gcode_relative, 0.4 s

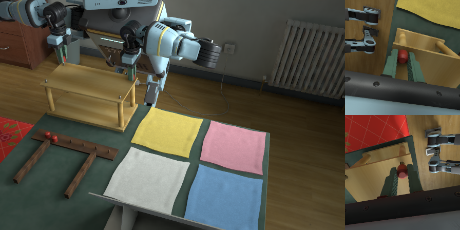R 362 -184 203, 0 0 -100, -100 -1 0, 20. L 352 139 183, 0 1 -100, 100 5 0, 20. Base. Camera 1453 595 981, -74 -18 -65, -29 96 7

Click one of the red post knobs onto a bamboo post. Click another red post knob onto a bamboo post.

T1 G91 G1 X0.0 Y-0.8 Z-6.6 A-0.2 B-0.7 C0.0 S0.3
T2 G91 G1 X0.0 Y0.0 Z0.0 A0.0 B0.0 C0.0 S0.1
